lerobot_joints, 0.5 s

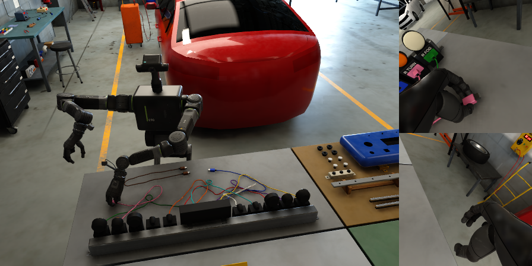R joints 129 74 -115 122 -113 85 -91, 443 -368 219, 10 9 -99, 76 -65 1, 44, tips 15 17 124, 23 76 125, 7 76 126, -10 41 66, -21 39 60. L joints 80 -8 -95 62 -130 59 -108, 545 -180 16, -4 -13 -99, -98 21 1, 13, tips 15 -32 124, 24 -59 126, 6 -60 125, -10 -40 58, -21 -40 53. Torso joints 302. Base. Camera 1663 401 1191, -83 -8 -55, -7 100 -3
{"right_j1.pos": 129.4, "right_j2.pos": 73.6, "right_j3.pos": -114.9, "right_j4.pos": 121.9, "right_j5.pos": -113.1, "right_j6.pos": 85.4, "right_j7.pos": -90.5, "right_grip.pos": 46, "right_thumb_x.pos": 15.0, "right_thumb_y.pos": 17.1, "right_thumb_z.pos": 124.0, "right_index_x.pos": 23.5, "right_index_y.pos": 76.2, "right_index_z.pos": 125.2, "right_middle_x.pos": 6.8, "right_middle_y.pos": 76.3, "right_middle_z.pos": 125.7, "right_ring_x.pos": -9.5, "right_ring_y.pos": 40.6, "right_ring_z.pos": 65.6, "right_little_x.pos": -21.2, "right_little_y.pos": 39.1, "right_little_z.pos": 59.8, "left_j1.pos": 80.3, "left_j2.pos": -7.7, "left_j3.pos": -94.7, "left_j4.pos": 61.7, "left_j5.pos": -130.2, "left_j6.pos": 59.2, "left_j7.pos": -107.8, "left_grip.pos": 13, "left_thumb_x.pos": 14.5, "left_thumb_y.pos": -32.2, "left_thumb_z.pos": 124.1, "left_index_x.pos": 23.6, "left_index_y.pos": -59.4, "left_index_z.pos": 125.5, "left_middle_x.pos": 6.0, "left_middle_y.pos": -60.1, "left_middle_z.pos": 124.7, "left_ring_x.pos": -9.6, "left_ring_y.pos": -40.3, "left_ring_z.pos": 58.4, "left_little_x.pos": -21.5, "left_little_y.pos": -40.5, "left_little_z.pos": 53.2, "t1.pos": 302.3, "forward.pos": 0.0, "left.pos": 0.0, "turn_left.pos": 0.0}

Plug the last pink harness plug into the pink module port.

{"right_j1.pos": 129.5, "right_j2.pos": 73.7, "right_j3.pos": -114.9, "right_j4.pos": 122.0, "right_j5.pos": -113.1, "right_j6.pos": 85.4, "right_j7.pos": -90.5, "right_grip.pos": 46, "right_thumb_x.pos": 15.0, "right_thumb_y.pos": 17.2, "right_thumb_z.pos": 124.0, "right_index_x.pos": 24.1, "right_index_y.pos": 76.7, "right_index_z.pos": 125.6, "right_middle_x.pos": 6.7, "right_middle_y.pos": 75.6, "right_middle_z.pos": 125.0, "right_ring_x.pos": -9.5, "right_ring_y.pos": 40.6, "right_ring_z.pos": 65.7, "right_little_x.pos": -21.5, "right_little_y.pos": 39.7, "right_little_z.pos": 59.6, "left_j1.pos": 89.6, "left_j2.pos": -3.6, "left_j3.pos": -91.5, "left_j4.pos": 74.8, "left_j5.pos": -132.1, "left_j6.pos": 71.4, "left_j7.pos": -94.5, "left_grip.pos": 0, "left_thumb_x.pos": 18.5, "left_thumb_y.pos": -59.2, "left_thumb_z.pos": 114.1, "left_index_x.pos": 21.0, "left_index_y.pos": -45.3, "left_index_z.pos": 119.8, "left_middle_x.pos": 6.0, "left_middle_y.pos": -48.1, "left_middle_z.pos": 119.7, "left_ring_x.pos": -10.6, "left_ring_y.pos": -42.1, "left_ring_z.pos": 55.8, "left_little_x.pos": -21.3, "left_little_y.pos": -40.9, "left_little_z.pos": 52.1, "t1.pos": 302.4, "forward.pos": 0.1, "left.pos": 0.1, "turn_left.pos": 0.0}
